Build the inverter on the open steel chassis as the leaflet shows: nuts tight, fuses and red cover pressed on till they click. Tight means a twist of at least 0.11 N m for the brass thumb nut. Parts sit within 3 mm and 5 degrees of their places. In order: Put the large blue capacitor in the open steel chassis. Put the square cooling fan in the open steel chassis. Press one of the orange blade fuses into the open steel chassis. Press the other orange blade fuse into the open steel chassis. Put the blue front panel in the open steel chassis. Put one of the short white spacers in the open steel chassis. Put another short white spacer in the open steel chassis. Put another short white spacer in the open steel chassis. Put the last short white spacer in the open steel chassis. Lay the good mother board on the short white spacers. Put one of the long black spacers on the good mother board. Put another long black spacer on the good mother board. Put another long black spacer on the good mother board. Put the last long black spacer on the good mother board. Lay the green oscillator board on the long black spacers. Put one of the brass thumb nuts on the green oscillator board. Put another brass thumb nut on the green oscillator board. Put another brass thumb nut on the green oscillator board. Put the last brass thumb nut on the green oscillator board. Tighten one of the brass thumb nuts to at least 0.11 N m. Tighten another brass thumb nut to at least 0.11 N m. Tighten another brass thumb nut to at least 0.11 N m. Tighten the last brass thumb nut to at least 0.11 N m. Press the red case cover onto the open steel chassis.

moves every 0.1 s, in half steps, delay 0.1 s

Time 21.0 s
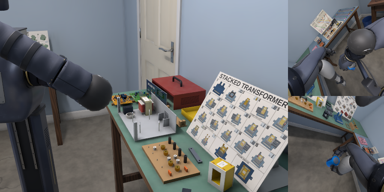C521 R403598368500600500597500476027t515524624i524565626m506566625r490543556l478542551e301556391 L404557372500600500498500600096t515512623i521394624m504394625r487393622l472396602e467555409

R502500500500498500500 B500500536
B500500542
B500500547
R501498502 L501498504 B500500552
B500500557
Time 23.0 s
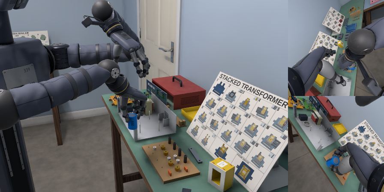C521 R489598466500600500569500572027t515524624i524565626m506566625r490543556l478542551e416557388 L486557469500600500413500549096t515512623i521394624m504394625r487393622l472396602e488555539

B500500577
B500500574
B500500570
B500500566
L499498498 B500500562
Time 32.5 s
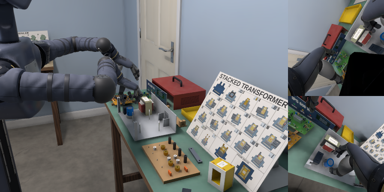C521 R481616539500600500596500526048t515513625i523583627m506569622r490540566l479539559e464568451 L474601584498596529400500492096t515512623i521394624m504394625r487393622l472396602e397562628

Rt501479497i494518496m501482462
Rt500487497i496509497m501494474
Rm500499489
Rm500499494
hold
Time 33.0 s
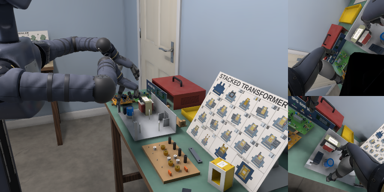C521 R481616539500600500596500526071t515488623i515605624m506544576r490540566l479539559e464568451 L474601584498596529400500492096t515512623i521394624m504394625r487393622l472396602e397562628

hold
hold
R500478498t501508502i500497501
R503458486498498500500t501511502i500489502
R515466446495490497500t500509501i500489501e511470447
R529486404494480492500t500506500i500494500e511476402
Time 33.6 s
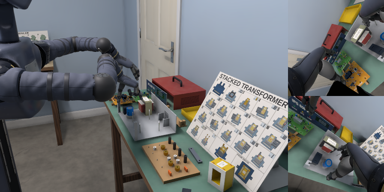C521 R481611538500600500596500527063t515494624i515601625m506544574r490540566l479539559e465565450 L474601584498596529400500492096t515512623i521394624m504394625r487393622l472396602e397562628

R537496381492476492500t500502500i500499500
R539500374490476491500t500510501i500491501m500500499r500500499l500500499
R536500375490476491500t500502500i500498500m500500501r500500501l501500500
R536500377490476491500t500508500i500493500m500500499r500501499l500500499e468490367
R536500377490476491500t500497499i500503499m500500501r500500501l500500501e458482375
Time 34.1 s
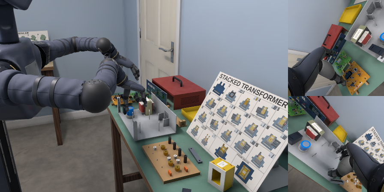C521 R491609507509599492588495547047t515505625i515589626m506544574r490540565l479539559e464562418 L474601584498596529400500492096t515512623i521394624m504394625r487393622l472396602e397562628

R536500375490476491500e447488378
R536500375492476492500e438494389
R538502375492476492500e431490395
R538502375490476491500
R538500375490476489500
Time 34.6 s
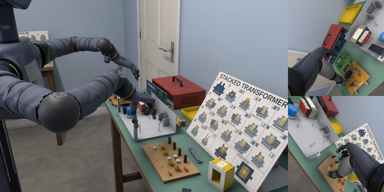C521 R501610472520597487574493566051t515502624i515592625m506544575r490540566l479539560e448559386 L474601584498596529400500492096t515512623i521394624m504394625r487393622l472396602e397562628

R536500375490476489500
R536500375490476491500
R536500375490474491500
R538500375490474489500
R538502375490476489500
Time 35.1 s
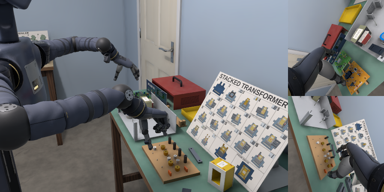C521 R511610438532593484556494582051t515502624i515592625m506544575r490540566l479539560e428558368 L474601584498596529400500492096t515512623i521394624m504394625r487393622l472396602e397562628

R538502375490476491500e468500480
R537502373490474491500e478500489
R536502377490474489500
R532516393492478492500
R526530416492482492500
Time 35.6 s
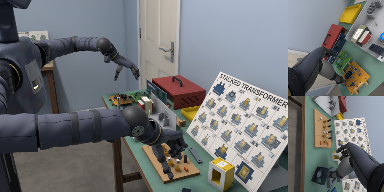C521 R522610403544589485535498593051t515502624i515592625m506544575r490540566l479539560e420559363 L474601584498596529400500492096t515512623i521394624m504394625r487393622l472396602e397562628

R516540452
R504542484
R500526500
R500508502
hold
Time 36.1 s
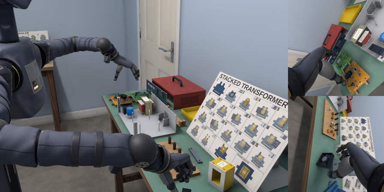C521 R526619391548586486528500596051t515502624i515592625m506544575r490540566l479539560e422563364 L474601584498596529400500492096t515512623i521394624m504394625r487393622l472396602e397562628

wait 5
R500500502
hold
hold
hold
R504512501500496500500t500507500i500493500
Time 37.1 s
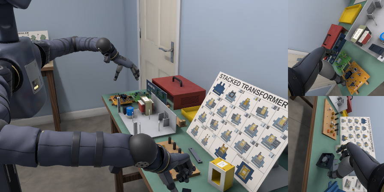C521 R526619391548586486528500596051t515502624i515592625m506544575r490540566l479539560e422563364 L474601584498596529400500492096t515512623i521394624m504394625r487393622l472396602e397562628

R508526502500494500500
R508530502t500507500i500493500
R502528500t500506500i500494500
R500516502t500505500i500494500
Rt499500500i500498500
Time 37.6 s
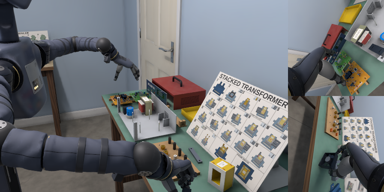C521 R527625391549586487525500597039t515510624i515583625m506544575r490540566l479539560e424566365 L474601584498596529400500492096t515512623i521394624m504394625r487393622l472396602e397562628

Rt500508500i500492500m500500498r500500499l500500499
R500500500t501517499i501484499m500500497r500500497l501500497
Rt502524497i502478497m500500497
Rm500500497r500500497l501501497
Rt502524496i502478496m500500497r500500497l501500497
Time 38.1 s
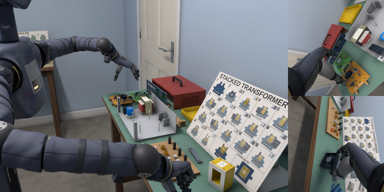C521 R527625392549586487525500597036t515511624i515581625m506544572r490540564l479539557e424566365 L474601584498596529400500492096t515512623i521394624m504394625r487393622l472396602e397562628

Rm500500497r500500497l500500498
Rm500500497r500500497l500500498
Lr500502500
Rt502523497i502477496m500500497r500501497l500501498 Li501500500m501500500r500520501l501508504
Li502500500r501552487l503537506
Rm500500497l500501498 Li502500500m502500500r502562457l507561486
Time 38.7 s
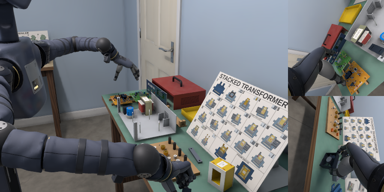C521 R527625392549586487525500597035t515512624i515581625m506544567r491540559l479540553e424566365 L474601584498596529400500492096t515512623i521394624m504394625r488400622l472398603e397562628

Rr499501499 Lr502540448l506552460
Lr502512462l504525456
Rm500501498r499501499l500501499 Lr501501488l500503475
Lr500500498l500500492
R500496500 Lt500496501i501507501m500504500r500500497l500499495
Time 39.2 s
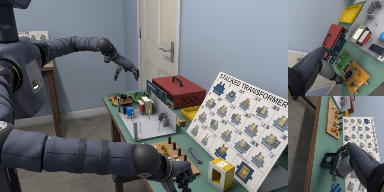C521 R527625392549586487525500597036t515512624i515581625m506544563r490541557l478541551e424566365 L474601584498596529400500492096t515512623i523394624m506394625r490460569l478462565e397562628

R500478500r500502499 Lt500488501i501515501m500512500
R500454500e499476496 Li500514501m500512500
R500420500 Lt500487500i500511500m500512500
R499396506500498500500 Lt500488500i500511500m500512500
R495402538500494500500 Lt500487500i500511500m500512500
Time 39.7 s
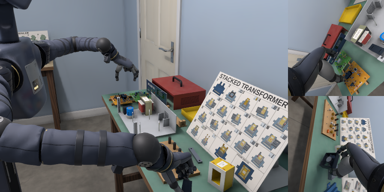C521 R527615392549586487525500597036t515512624i515581625m506545562r490543556l478542551e423562365 L474601584498596529400500492075t515499624i524411626m506407625r490460566l478461560e397562628

R494424575502490500500 Lt500487500i500511500m500512500
R494458603502486500500 Lt500489500i500512500m500512500
R492488619502484499500e527494515 Lt500490500i500513500m500512500
R492500626502484499500e533496518 Lt500491500i500512500m500512500
R490500625502484499500e539496528 Lt500491500i500506500m500511500
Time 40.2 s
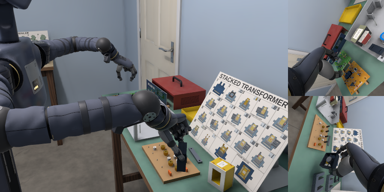C521 R526599413550586493515499599036t515512624i515581625m506545562r490543556l478542551e426558366 L474601584498596529400500492037t515480624i524430626m506427625r490460566l478461560e397562628

R490500627502484499500e542498531 Lt500491500i500504500m500505500
R490500627502484499500e545496535 Lt500497500m500503500
R490500627502482499500e551498543 Lt500499500
R490498625502482499500e550496547 Lt500496499i499503499m500504499r500500499l501500499
R490498625502484499500t500523496e553498554 Lt500498500i500500499m500501500r499500500l501500500
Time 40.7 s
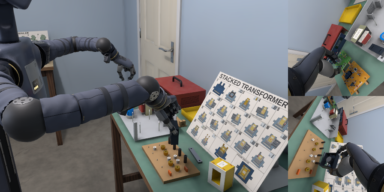C521 R523599449551586503499497600036t515512624i515581625m506545562r490543556l478542551e439556376 L474601584498596529400500492019t515471624i524438626m506437626r490460566l478461560e397562628

R490498625504484499500e551496560 Li500499500r500500501
R490500625505482497500e552498566 L500500500r500500501
R492500626503482497500e549500571
R490500625502484499500
R490500625502484499500
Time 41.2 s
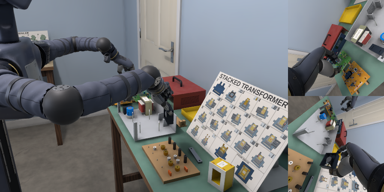C521 R521599484552585513483495598036t515512624i515581625m506545562r490543556l478542551e454556393 L474601584498596529400501492017t515469624i524437626m506438625r490460566l479461560e397562628

R490498625503484497500e540504590
R490504619502484499500e533506592
R493522597502486499500e523518577
R494544568502490499500
R498550533
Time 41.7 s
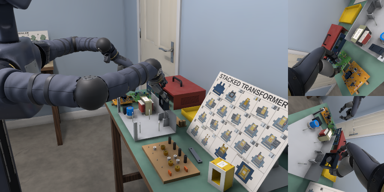C521 R519601517549584522469494595036t514512624i515581625m506545562r490543556l478542551e464558417 L474601584498596529400500492017t515469624i524437626m506438625r490460566l479461560e397562628

R500544508
R499526498
hold
hold
hold
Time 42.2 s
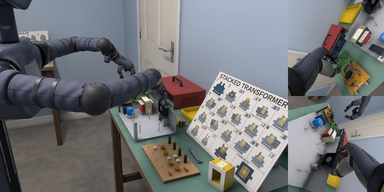C521 R519610521550584524467493594036t514512624i515581625m506545562r490543556l478542551e464564421 L474601584498596529400500492017t515469624i524437626m506438625r490460566l479461560e397562628

hold
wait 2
R504502501
R506508501
R506510501
R502508500
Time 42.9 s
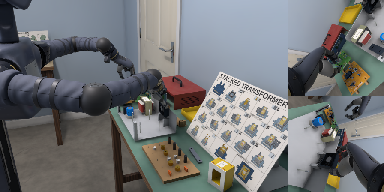C521 R520611522550584524467493594036t514512624i515581625m506545562r490543556l478542551e465565422 L474601584498596529400500492017t515469624i524437626m506438625r490460566l479461560e397562628

R500508500
R500508498
R501504496
R501502494
R501502496498500501500
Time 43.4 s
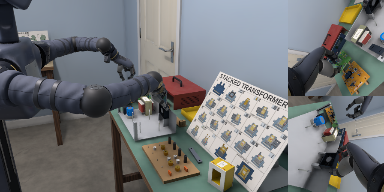C521 R520613521550584524467493594036t515512624i515581625m506545562r490543556l478542551e464566422 L474601584498596529400500492017t515469624i524437626m506438625r490460566l479461560e397562628

R500504500496500501500
R501508504492500500500
R501510506491500502500
R499506504494500501500
hold
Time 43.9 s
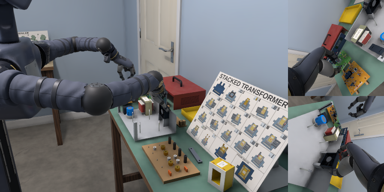C521 R520615522548585520467497594036t515512624i515581625m506545562r490543556l478542551e465566425 L474601584498596529400500492017t515469624i524437626m506438625r490460566l479461560e397562628

hold
hold
hold
hold
R498500500
hold
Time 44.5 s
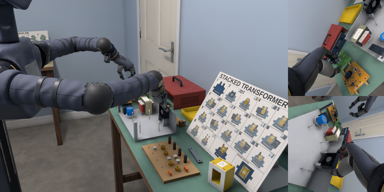C521 R520615522549585519467498594036t515512624i515581625m506545562r490543556l478542551e465565425 L474601584498596529400500492017t515469624i524437626m506438625r490460566l479461560e397562628

hold
hold
R500508500497500503500
R500518502495500505500e503496515
R501526502
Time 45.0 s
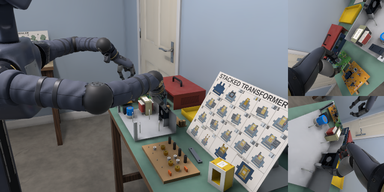C521 R520617522547586517467499594036t514512624i515581625m506545562r490543556l478542551e465565425 L474601584498596529400500492017t515469624i524437626m506438625r490460566l479461560e397562628

R501526502
R500524500
R498518500
R498510500
hold
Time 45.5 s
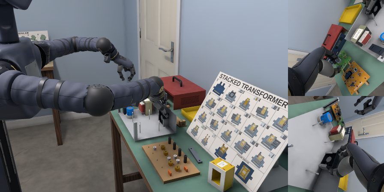C521 R520623522547587517467500594036t514512624i515581625m506545562r490543556l478542551e465568427 L474601584498596529400500492017t515469624i524437626m506438625r490460566l479461560e397562628

hold
Rt501512499i501488499
R500498500t501500500i500500501
Rt500499500i500501500
R500498500t500497500i500502500
R500492500t499497500i500503500
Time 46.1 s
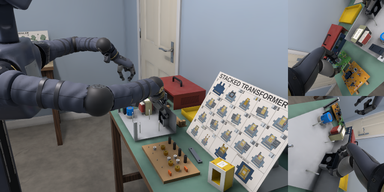C521 R520623522547587517467500594039t515510624i515583626m506545562r490543556l478542551e465568427 L474601584498596529400500492017t515469624i524437626m506438625r490460566l479461560e397562628

R500482500t500493500i500507500m500499503r500499502l500499501
R499470498t500495500i500505500m500499507r500496503l501497503
R499464498m500498507r500499505l501498505
R500474500t501500500m500500506r500499503
Rm500500505r500501505l500500502
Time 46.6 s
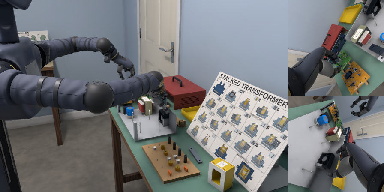C521 R520616522547587517467500594047t515504624i515589626m506543569r490541560l479539555e465565427 L474601584498596529400500492017t515469624i524437626m506438625r490460566l479461560e397562628

Rl500500502
hold
R500498498t500504500i501498500m500500501r500499503l501500503
R500488490501504502500t500512500i501490500
R501480478503510505500t500512500i500489500l500500502
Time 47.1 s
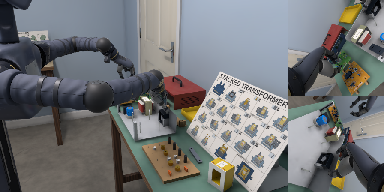C521 R520616522547587517467500595044t515506624i515588626m506543574r490541565l479539558e465565427 L474601584498596529400500492017t515469624i524437626m506438625r490460566l479461560e397562628

R501488453503522511500t500511500i500489500l500500501e494482457
R501500426506534516500t500509500i500488500e489480436
R502506406511542521500t500509500i500487500e481480417
R503508394513548524500t500509500i500487500
R503506392510550525500t500510500i500493500
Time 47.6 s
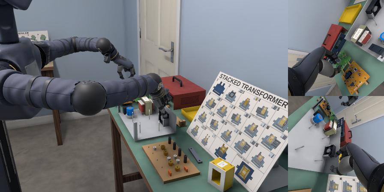C521 R520615503538592510497490599017t515523624i515568626m506543574r490540566l479539560e462560412 L474601584498596529400500492017t515469624i524437626m506438625r490460566l479461560e397562628

R501506391510550525500t500504499i501493498
R501508391510550525500t501518494i503480492m500500498r500500498l500500498e462484427
R504508390512550526500t500501499i500497499m500501500r500500499l501500500e457484430
R504510390512550526500t501511497i502491497m500500499r500500498l500500499e459490439
R504510390510550525500t502518493i503485493m500500497r500500497l500500498e456494442
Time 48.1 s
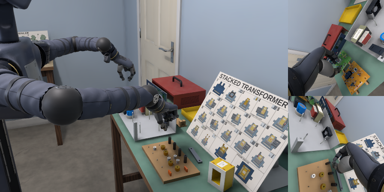C521 R520617473519598508546484587000t516536622i517553623m506544573r490540565l479539559e452556391 L474601584498596529400500492017t515469624i524437626m506438625r490460566l479461560e397562628

R504506390510550525500t503523491i504480490l501500497e457492448
R502508389510550525500t499493503i498511504m500500502r500500502l500500502
R502508389510550525500t499491503i498513504m500500502r500500502l500500502
R503510392510548525500m500500502r500500502
R503518404509542521500m500500502r500500501l500500501
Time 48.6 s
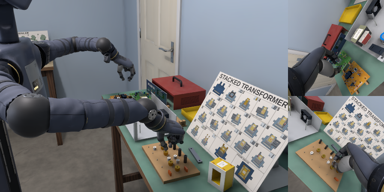C521 R520619442500599514584492554002t515534624i516559625m506543573r490540565l478539559e439555376 L474601584498596529400500492017t515469624i524437626m506438625r490460566l479461560e397562628

R503526420506536516500e479500483
R501536453503522511500m500500501
R502538482501508504500
R500526498
R500508500
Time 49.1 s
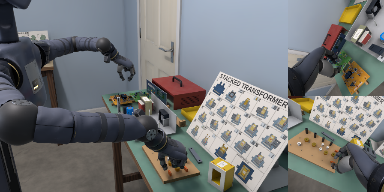C521 R520628428493598520594500533006t515531624i516562626m506543575r490540566l478539560e434557372 L474601584498596529400500492017t515469624i524437626m506438625r490460566l479461560e397562628

hold
Rt501501500
hold
Rt500501500
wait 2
R500508500
R500518500
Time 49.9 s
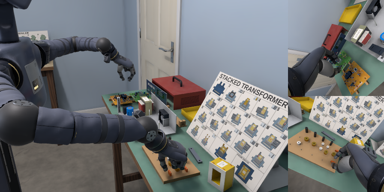C521 R520628428493598519594500534005t515532624i515562626m506543575r490540566l478539560e434557372 L474601584498596529400500492017t515469624i524437626m506438625r490460566l479461560e397562628

R500520500
R502516500
R500510500
hold
hold
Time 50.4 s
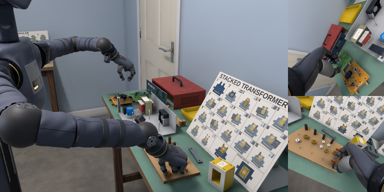C521 R520632428493598520594500534005t515532624i516562626m506543575r490540566l478539560e435559373 L474601584498596529400500492017t515469624i524437626m506438625r490460566l479461560e397562628

hold
Rt500504500i500496500
hold
Rt500504500i500495500
Rt500504500i501495500
Rt500504500i501495500
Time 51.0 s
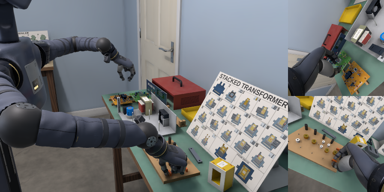C521 R520632428493598519594500534000t515536624i516558626m506543575r490540566l478539560e435559373 L474601584498596529400500492017t515469624i524437626m506438625r490460566l479461560e397562628

Rt500504500i501495500
Rt501504498i501495498
R500500500t502514494i503484493m500500497r500501498l501501498
Rt503524489i505475487r500500497
Rt503526488i505473486m500500497r500500497l501500497
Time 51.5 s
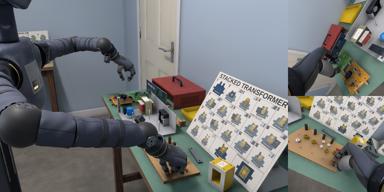C521 R520632428493598519594500534000t515539624i517554626m506543574r490540565l479539559e435559373 L474601584498596529400500492017t515469624i524437626m506438625r490460566l479461560e397562628

Rm500500497r500500497l501500498
Rm500500497r500500497l500500498
Rm500500497r500500497l500500498
Rm500500497r500500497l500500498
hold
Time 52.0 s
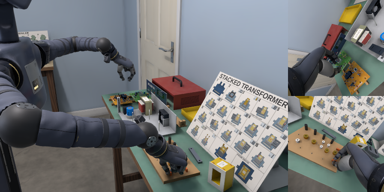C521 R520632428493598520594500534000t515540624i516554625m506544569r490540561l479540555e435559373 L474601584498596529400500492017t515469624i524437626m506438625r490460566l479461560e397562628

R500494500m500500497r500501497l500501498
R500482500
R498468501m500500497l500501498
R497458503
R492456525m500501498r499501499l500501499
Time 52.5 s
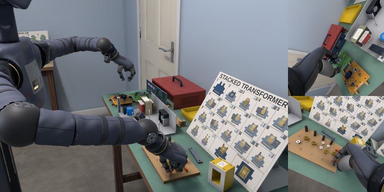C521 R520629428493598519594500534000t515540623i516553625m506544565r490541557l478541552e435558372 L474601584498596529400500492017t515469624i524437626m506438625r490460566l479461560e397562628

R481460561e508472508
R472468592
R466480609r500502499
R462490616
R462492616
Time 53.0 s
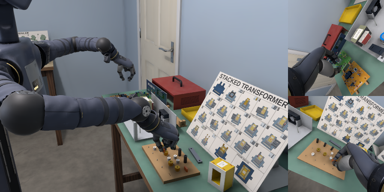C521 R514619447493598519594500534000t514540623i516554625m506545563r490542556l478542551e438552375 L474601584498596529400500492017t515469624i524437626m506438625r490460566l479461560e397562628

R462492616e546486550
R461492618
R461492618
R462494616
R462492616e547496579
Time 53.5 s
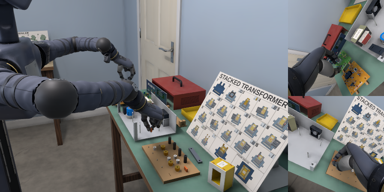C521 R504617479493598519594500534000t514540623i516554625m506545563r490543556l478542551e451550390 L474601584498596529400500492017t515469624i524437626m506438625r490460566l479461560e397562628

R460492616e544494589
R462490616e539496594
R462492616e533498601
R462492616e527500603
R462490616t505525488e519502608
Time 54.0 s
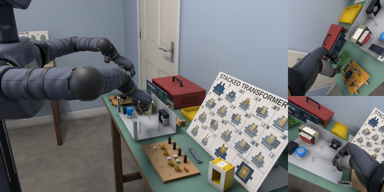C521 R493615512493598519594500534000t514540623i516554625m506545563r490543556l478542551e463550415 L474601584498596529400500492017t515469624i524437626m506438625r490460566l479461560e397562628

R462492616e512502614
R462492616e503502616
R463502610e495504608
R466520597e491536597
R475532568e493560562
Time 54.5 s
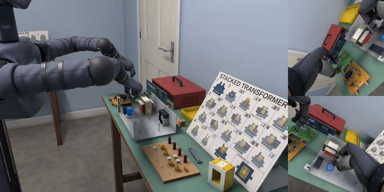C521 R483614544493598519594500534000t515540623i516554625m506545563r490543556l478542551e465550446 L474601584498596529400500492017t515469624i524437626m506438625r490460566l479461560e397562628

R489538530e494568523
R499532504e498554501
R502514499e499524496
R500504498e501502496
Re500498498
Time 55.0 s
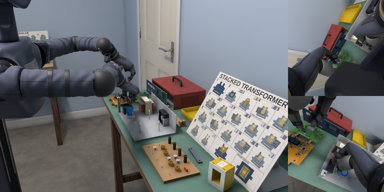C521 R480622553493598519594500534000t515540623i516554625m506545563r490543556l478542551e464564455 L474601584498596529400500492017t515469624i524437626m506438625r490460566l479461560e397561628

hold
hold
hold
R500500500
hold
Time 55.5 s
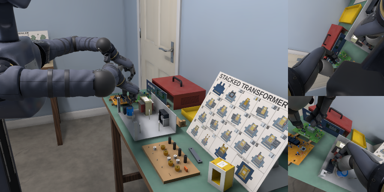C521 R480622553493598519594500534000t515540623i516554625m506545563r490543556l478542551e464563454 L474601584498596529400500492017t515469624i524437626m506438625r490460566l479461560e397561628

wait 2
R498500500502504500500t506525488
R498500500502508499500e498520500
R498502500502514499500e497530505
R498504500504518499500e495536505
R500502500504514499500e495532505
